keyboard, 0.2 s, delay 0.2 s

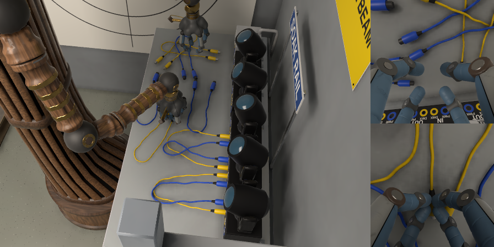R -34 1361 981, 5 99 14, -42 -10 90, 9, tips 0 -15 176, 12 -1 175, 1 13 175, -14 -3 177. L 66 1234 1309, 9 100 -3, -48 7 88, 43, tips 0 32 179, 31 0 178, 0 -31 178, -31 0 179. Base. Camera 1391, 1 82 57, 100 -2 0

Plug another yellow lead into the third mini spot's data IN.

R> d1 s3 k1 j1 z20 thumb 0 -2 0 index 2 0 0 middle 1 6 1 ring -3 1 0 L> x1
